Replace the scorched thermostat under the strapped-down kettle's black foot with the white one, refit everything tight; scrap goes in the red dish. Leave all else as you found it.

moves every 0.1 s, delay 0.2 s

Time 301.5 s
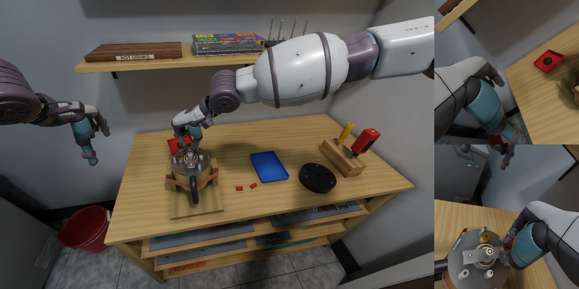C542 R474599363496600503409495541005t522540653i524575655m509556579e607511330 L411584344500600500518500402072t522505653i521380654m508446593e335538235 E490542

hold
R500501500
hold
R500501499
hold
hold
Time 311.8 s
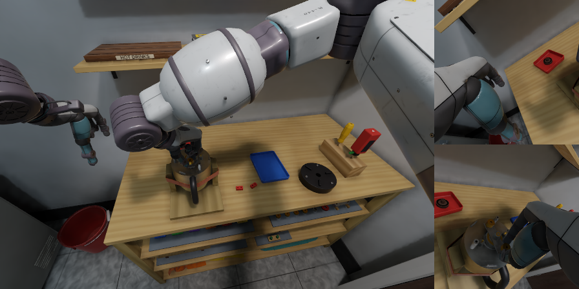C542 R478598344503600504563495577004t521541653i524576655m509555579e561504340 L411583344500600500518500402072t522505653i521380654m508446593e335538235 E490542

R500504501
R500504500
R500504500501500500500
R500503500
R500503500
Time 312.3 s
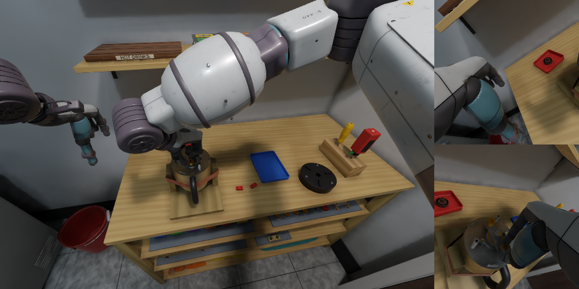C542 R478600344504600503563495577004t521541653i524576655m509555579e561505340 L411583344500600500518500402072t522505653i521380654m508446593e335538235 E490542

hold
hold
Rt502510497i502491497
Rt501504499i501497499
Rt500499500i500501500
hold
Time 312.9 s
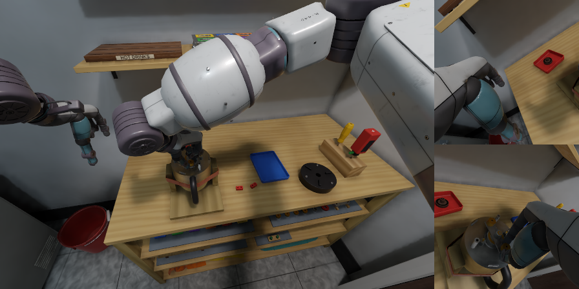C542 R478601345504600505563494577004t521541653i524576654m509555579e561505340 L411583344500600500518500402072t522505653i521380654m508446593e335538235 E490542

Rt500499500
Ri500501500
Rt500498500i500503500
Ri499503500
Ri499503500
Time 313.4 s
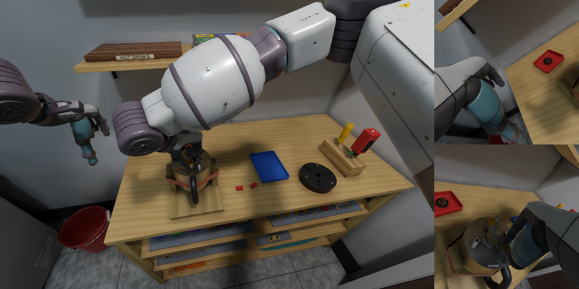C542 R478601345504600505563494577007t521539654i524577654m509555579e561505340 L411583344500600500518500402072t522505653i521380654m508446593e335538235 E490542

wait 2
R500501500i499502501
Rt500501500
Ri499502501
R500498500i499503501
R500494500
R500489500t500498500i500501500m500499503 L500500500
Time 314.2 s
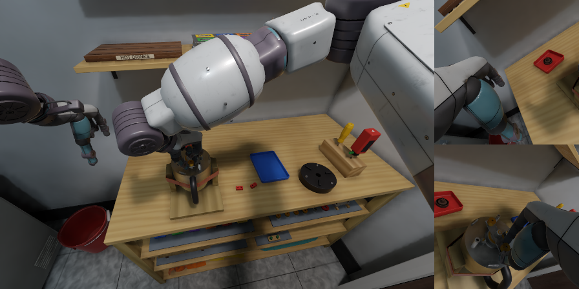C542 R478601345504600505563494577009t521538653i523579655m509555579e561505341 L411583344500600500518500402072t522505653i521380654m508446593e335538235 E490542

R500487500i500498500m500500507
Rm500500507
R500497500m500500505
hold
Rm499500503
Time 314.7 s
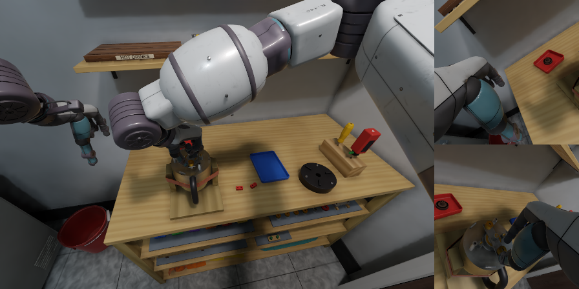C542 R478597345503600504563494577011t521536654i523580655m509555584e562503340 L411583344500600500518500402072t522505653i521380654m508446593e335538235 E490542

hold
Rm500500503
Rm500500503
hold
Rm500500503
hold
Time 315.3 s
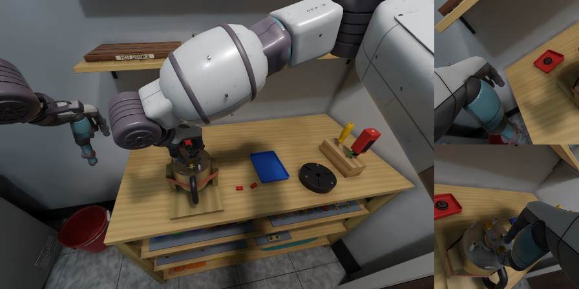C542 R478596345503600504563494577010t521536653i523580655m509554590e562503340 L411583344500600500518500402072t522505653i521380654m508446593e335538235 E490542

hold
R500499500499489500500t501504500i501495500
R500499501499477500500t500506500i501493500e521493496
R501499501499467500500t500506500i501493500
R502499500499460500500t500505500i501493500e540492491
R502499500498455500500t500505500i501493500
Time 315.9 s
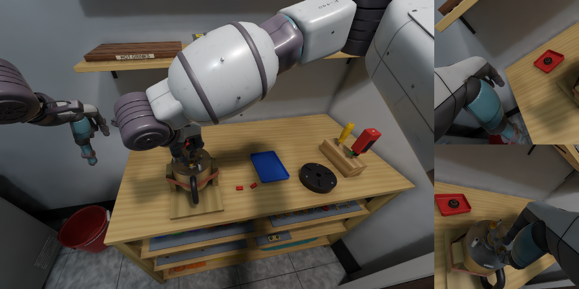C542 R478596345503600504546495589004t521540654i524574655m509554593e566501339 L411583344500600500518500402072t522505653i521380654m508446593e335538235 E490542

R501499500498454500500t500505500i501493500e554499487
R501500501498454500500t500505499
R500499501498453501500t500506499e557505483
R501500500498453501500t500502499i500497499
R501499500498455501500t500504499i500496499m500500498e542503483
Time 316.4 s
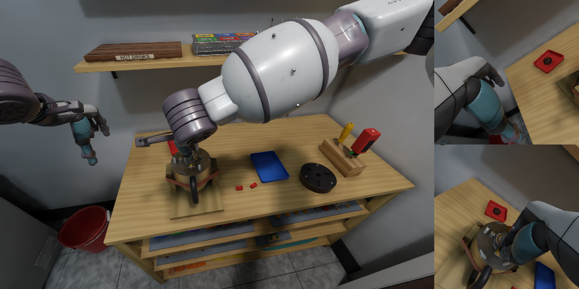C542 R478596345503600503469498595000t522547653i525565655m509554593e589500334 L411583344500600500518500402072t522505653i521380654m508446593e335538235 E490542

R500499501498460501500m500500496e527492485
R500499501498465501500e514484487
R500499501498469501500m500500496
R499499501498472501500t500504499m500500497
R499499502499474501500
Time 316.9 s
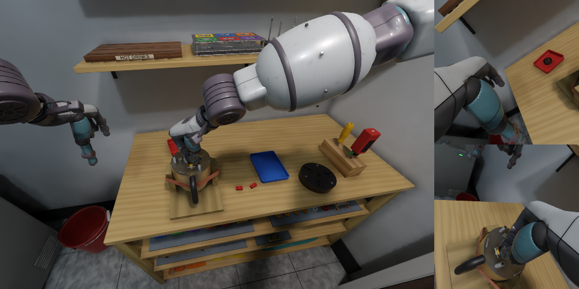C542 R478596345502600502414501551000t521548653i525564655m509554589e605498327 L411583344500600500518500402072t522505653i521380654m508446593e335538235 E490542

R499500501499475501500e508520504
R500500501498476500500m500500499e512541509
R501500501498477500500i501497499
R500499501499482500500
R500501500499491500500
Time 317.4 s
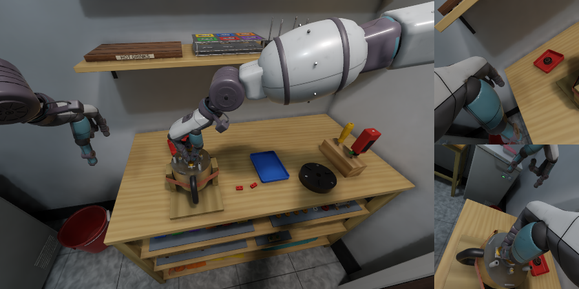C542 R478596345502600501400502508000t521548653i525565655m509555586e609505327 L411583344500600500518500402072t522505653i521380654m508446593e335539235 E490542

R499500499t500503499
hold
hold
R500501500
R500503500t500502499
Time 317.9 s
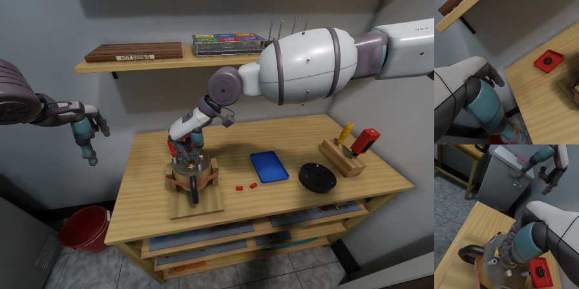C542 R478596345502600500400502496000t521549653i525565655m509555586e610512329 L411584345500600500518500402072t522505653i521380654m508446593e335538235 E490542

R499508500500499500500i500497499
R499514500500500500500
R500514500500505500500
R502513500500510500500t501505499i501497499
R502514500500517500500t501508498i501493498m500500498e495482497
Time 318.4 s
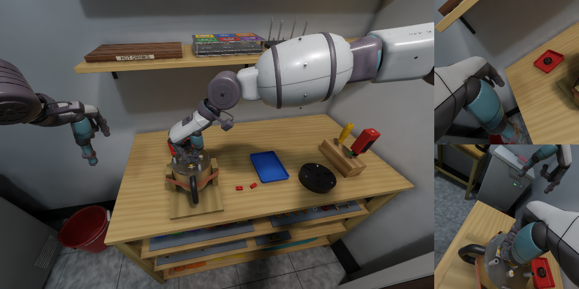C542 R477599345501600500400501496000t521547653i525563655m509555586e609514330 L411584345500600500518500402072t522505653i521380654m508446593e335539235 E490542

R502514500499523499500m500500496e497483497
R502514500499526498500e502501500
R502514500499526499500i501493497m500500496e506523504
R503514500500530499500e506534506 Le500500500
R503514499500534499500
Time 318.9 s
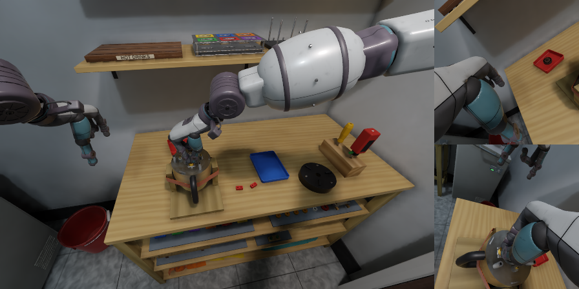C542 R477598346502600499405502531000t519548653i525563655m509555582e609507329 L411583344500600500518500402072t522505653i521380654m508446593e335539236 E490542

R503514499500538500500m500501498
R502514499500541499500
R502514498499546499500e466508518
R502514498499550499500e454502520 Le500498500
R502514497499553499500e444501521
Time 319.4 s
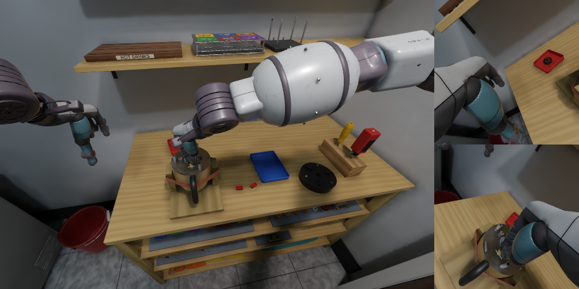C542 R478598346500600499443501582000t520549653i525564655m509556579e607516332 L411583344500600500518500402072t522505653i521380654m508446593e335538235 E490542

R501514497499556498500e438506522
R501514496499557498500e436511520
R500514495498557497500e432492513
R499514496498556497500e437486508
R499510496499546498500e453496505
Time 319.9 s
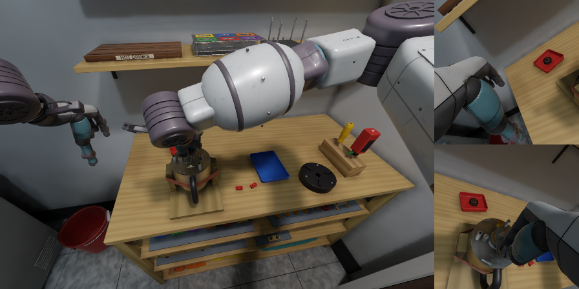C542 R478598346497600500536502593000t520549653i525565655m509556578e582516341 L411583344500600500518500402072t522505653i521380654m508446593e335538235 E490542

R499502496499525498500e477502503
R499497497498506499500
R499494498498494499500
R499493498499482500500
R499495499500464500500i501492498e526489494
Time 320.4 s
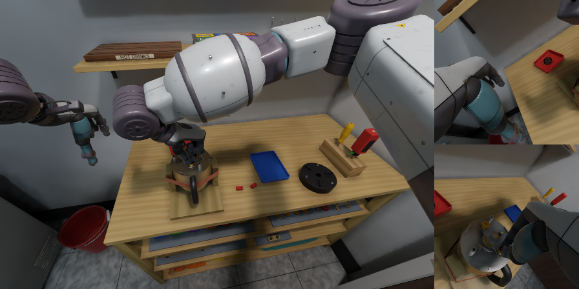C542 R478598344499600499577502564000t520550652i525566655m509556578e565512341 L411583344500600500518500402072t522505653i521380654m508446593e335538234 E490542

R501499500500450501500i501493498e543489492
R502500501500444501500
R502500502500443501500e561501486
R501501502500443501500t501504500i500499500m500500503e563505483
R500500501500445502500t501503499i500501500m500499506e560506480
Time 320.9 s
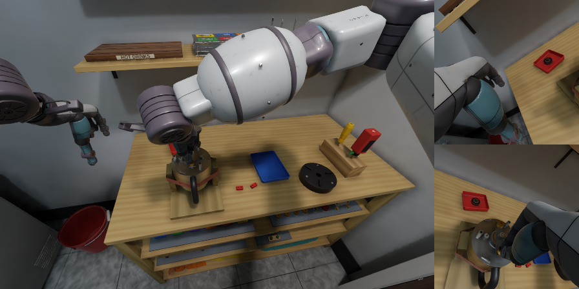C542 R478596345501600498512502599000t520548653i525562654m509556578e580508339 L411583344500600500518500402072t522505653i521380654m508446593e335538235 E490542

R500500500500449502500t501503499i500502500m500499508
R500499500499454502500t501502499i500502500m500499508
R499499501499459502500t501503499i500501500m500500506e530504487
R499500501499464502500t501504499
R499500501499467502500
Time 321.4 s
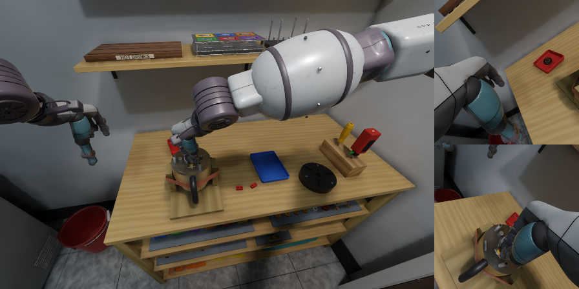C542 R478596345503600499429503571000t520546653i526562654m509554588e606510331 L411583344500600500518500402072t522505653i521380654m508446593e335538235 E490542

R500502500499469501500
R499500501499470501500e504504500
R499500501499470501500t501503499i500502501e502516503
R499500501499470501500e505537506
R500505500499478501500m500500499e504547507
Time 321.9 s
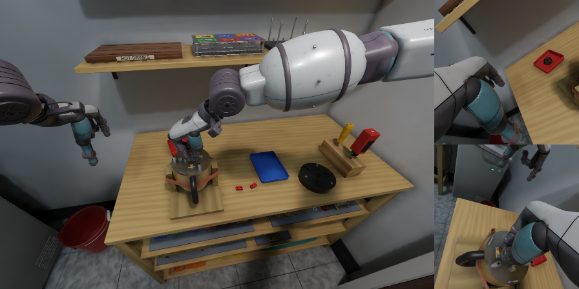C542 R478597345502600500402502521000t520546653i526562654m509555590e611511328 L411584345500600500518500402072t522505653i521380654m508446593e335538235 E490542

R500512501499489501500t501504499i501500500e501534505
R500517500499500500500m500500498e499518503
R499511500500508500500m500500497e500503500
R500513499499516499500t501506498i500498499e503494498
R501513500499524499500t501507498i500498499m500500497e502484497
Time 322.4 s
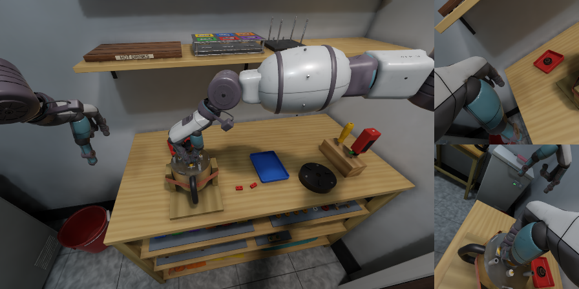C542 R477598345501600501400501497000t521547653i527563655m509555588e612526330 L411583344500600500518500402072t522505653i521380654m508446593e335538235 E490542

R501513500499529500500t502508498i500493497m500500496e498484498
R502513499500531500500e499492499
R502513499500533500500t503509498m500500496e497502502
R502513500500535500500t503508498i501494498e490507506
R502513499499536500500t504510498i501493497m500501497e488509509
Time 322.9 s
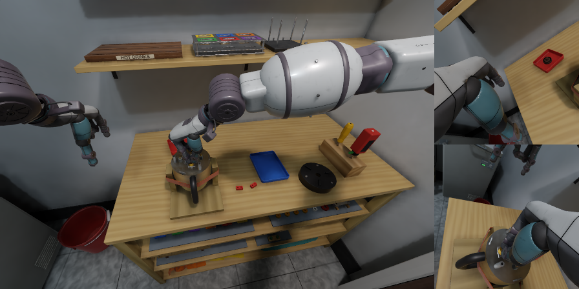C542 R477599346502600500409502542000t518548653i526562654m509555583e612519330 L411584345500600500518500402072t522505653i521380654m508446593e335539236 E490542

R502513499500540500500e477510513
R501513499500545500500e467508517
R501513498500550499500e456506521
R501513498500554499500e444504522
R501513497500556499500e438506521
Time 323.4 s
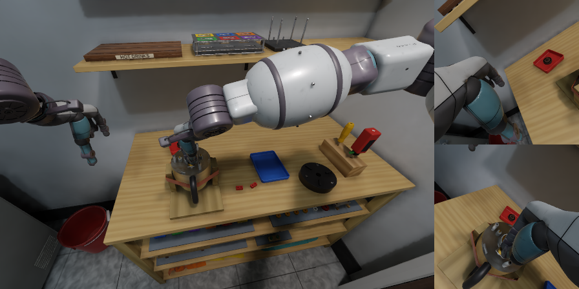C542 R478598345500600498459502591000t519549653i525563654m509556580e604519334 L411583344500600500518500402072t522505653i521380654m508446593e335538235 E490542

R500513497500557499500e437510519
R500513496499557498500e434492513
R499513496499556498500e432464504
R499509496500546498500e445464499
R499501496500526498500e471480498
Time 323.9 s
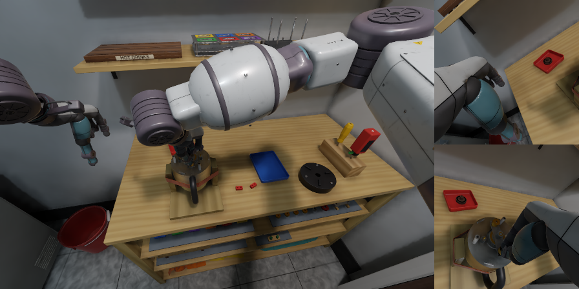C542 R478599345497600498554503584000t519549653i525563655m509556580e576518342 L411583344500600500518500402072t522505653i521380654m508446593e335538235 E490542

R499495497500507498500
R499493498500495499500m500500499
R499493499500481500500t502507499i501492498
R500496500500463500500t502504499i499501500m500499504e528490494
R500499501500450501500m500499507e543490491
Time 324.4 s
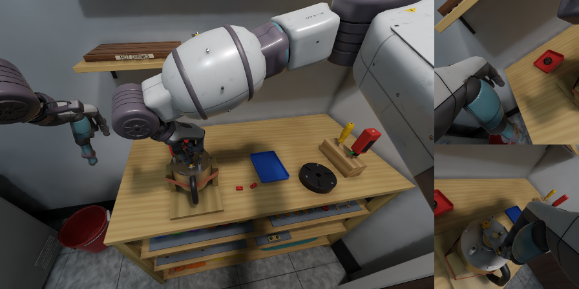C542 R478597344499600499573502568000t519547653i526561654m509556579e564507340 L411583344500600500518500402072t522505653i521380654m508446593e335538235 E490542

R501500502500445501500t503509498i501494498m500499507
R502500502500444501500m500500501e560499486
R501501501500443502500m500500496
R500499501500445502500t502504499i501495499m500500496e561507481
R500500501500450502500t502502499i501497499m500500499 Le500499500
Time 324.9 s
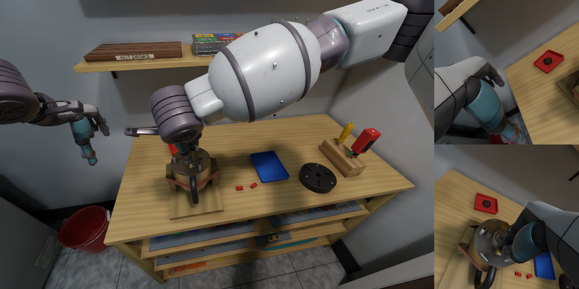C542 R478596345502600498492502600000t519550653i525565655m509555585e584504336 L411583344500600500518500402072t522505653i521380654m508446593e335538235 E490542

R499499501500454502500t502501499i501498499m500500503
R499498502500459502500t502500499i500502500m500500506
R501502501499465502500m500500507e521502490
R500501501499468502500t502503499i500502500m500500506
R499500501499469501500i500501500
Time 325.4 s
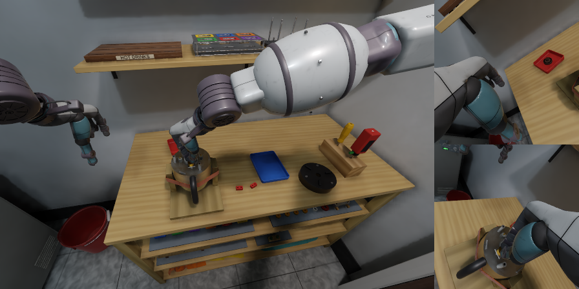C542 R478596345503600500421503561000t520547653i526563654m509554586e606506329 L411583344500600500518500402072t522505653i521380654m508446593e335538235 E490542

R499499501499470501500t501504499m500500501
R499500501499471501500m500500499e508527505
R499501500499472501500e508546508
R500501500499477501500i500502501e507545507
R501501500499487501500
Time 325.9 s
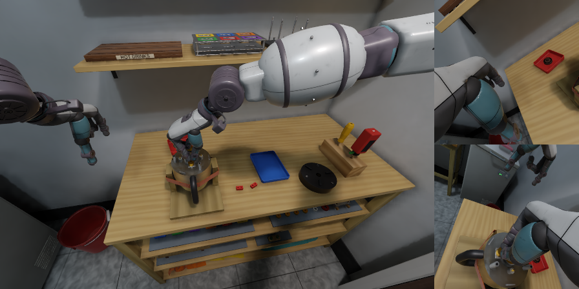C542 R477596345502600501401502511000t520547653i526562654m509554590e611510328 L411583344500600500518500402072t522505653i521380654m508446593e335538235 E490542

hold
R499500499
Rt501504499m500500498
Rm500500497
hold
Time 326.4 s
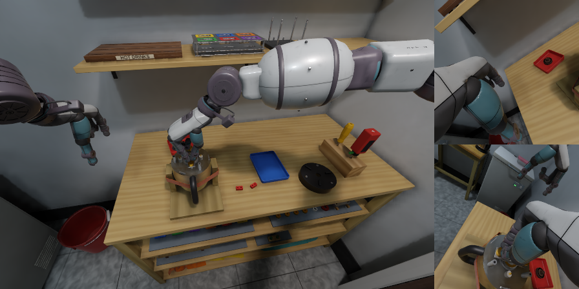C542 R477596345501600500400501495000t520548653i526564655m509554590e612521330 L411583344500600500518500402072t522505653i521380654m508446593e335538235 E490542

R501501502i500499499m500500498
hold
Rt501502499i500501500
Rt501502499m500500501
R500501500m500500502
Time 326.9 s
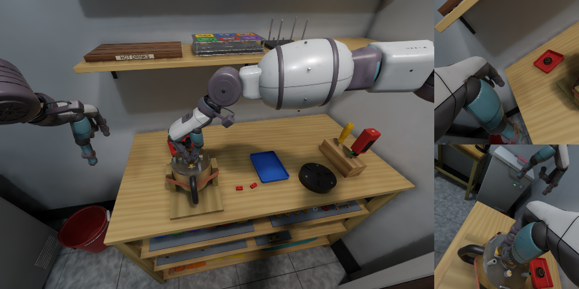C542 R477596345501600500400501495000t520547653i526562654m509554586e612522330 L411583344500600500518500402072t522505653i521380654m508446593e335538235 E490542

Rt501503499
Ri500502500
Rm500500499
hold
hold
Rm500500499
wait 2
R501500500500513499500
R502500500500525499500
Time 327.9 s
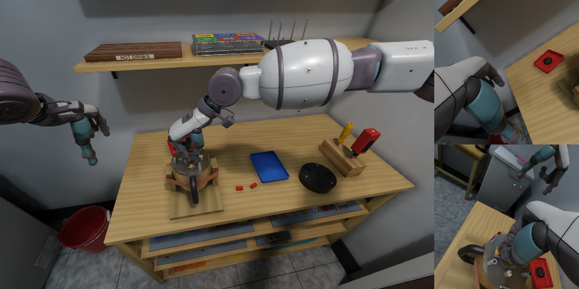C542 R477597345501600500400501495000t520547653i527562654m509554586e612522330 L411583344500600500518500402072t522505653i521380654m508446593e335538235 E490542

R501503500500524500500
R500511499500512500500i500503501e498495500
R500515500500506500500
R501514501500508500500
R502516500500516499500e503513502
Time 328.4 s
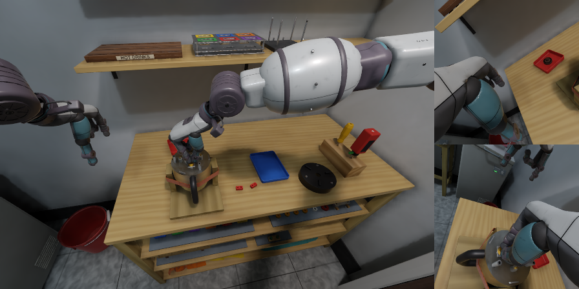C542 R477598346502600500403502523000t520547653i527562654m509554586e612517329 L411583344500600500518500402072t522505653i521380654m508446593e335538235 E490542

R503516500499525499500e503533504
R503516500499531499500t501507498i500500499m500500499e503550506
R503516500499536498500t501508498i500499499m500500497e493545510
R503516500499541498500t502509498i500498499m500500496e482527513
R502515499499544498500m500500496e470513517
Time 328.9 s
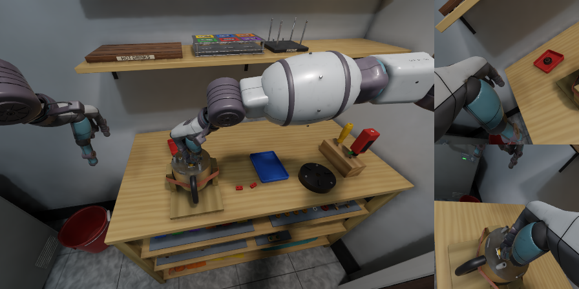C542 R477599346500600500419500558000t519547653i527561654m509554586e613526330 L411583345500600500518500402072t522505653i521380654m508446593e335538236 E490542

R503515498499547498500m500501497e460508519
R503515498498549498500t502508499i499500500m500501499e451508521
R502515498498549498500m500500501e445499520
R502515497498548498500t502506499i499500500m500499503e443498518
R501515497498549497500t502503499i500502500m500499505e441480515
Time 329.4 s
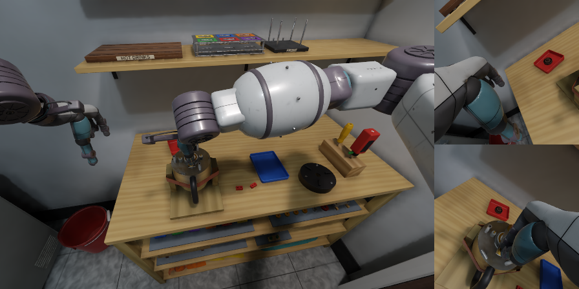C542 R478599346498600499487501599000t519547653i526561654m509555581e598532338 L411583345500600500518500402072t522505653i521380654m508446593e335538235 E490542

R501515497498549497500m500500506e438458509
R501515497498550497500t503504499m500500506e436442501
R500513496498544498500t503506499i499500500e443444495
R500505496499527498500e466468496
R500499497498508498500t502505499e491494500
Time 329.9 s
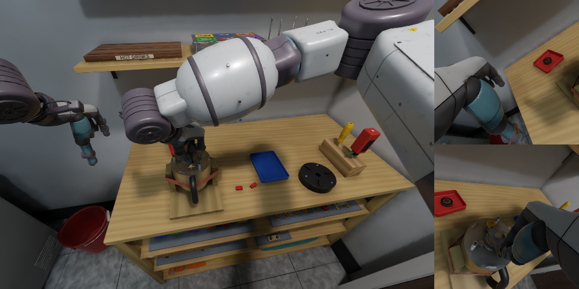C542 R478598346498600500568502573000t519547653i526562654m509554589e570514342 L411583344500600500518500402072t522505653i521380654m508446593e335538236 E490542

R501495499498496499500t502508498i501491497m500500497
R501493500499485500500t502508498i502489497m500500496
R500494500500470500500t502502500i500499500m500500496
R500498499500457500500t502502500i499502501m500500499e534491493
R501501500500451501500t503507498i501496499m500500501
